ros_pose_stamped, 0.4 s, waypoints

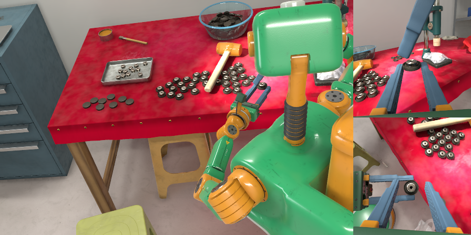R 375 -283 173, 49 5 -87, 12 -99 1, 49. L 374 -278 127, 25 -97 -1, -97 -25 -1, 33. Camera -294 502 960, 63 -41 -66, -65 -74 -16
right_pose: {position: {x: 0.3752, y: -0.2826, z: 0.1734}, orientation: {x: -0.965, y: -0.059, z: -0.255, w: 0.013}}
right_gripper: {position: 0.0490}
left_pose: {position: {x: 0.3743, y: -0.2777, z: 0.1272}, orientation: {x: 0.561, y: -0.438, z: 0.558, w: 0.427}}
left_gripper: {position: 0.0331}

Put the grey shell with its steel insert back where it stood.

right_pose: {position: {x: 0.3736, y: -0.2804, z: 0.1464}, orientation: {x: -0.965, y: -0.059, z: -0.255, w: 0.013}}
right_gripper: {position: 0.0440}
left_pose: {position: {x: 0.3744, y: -0.2776, z: 0.1272}, orientation: {x: 0.561, y: -0.438, z: 0.558, w: 0.427}}
left_gripper: {position: 0.0253}
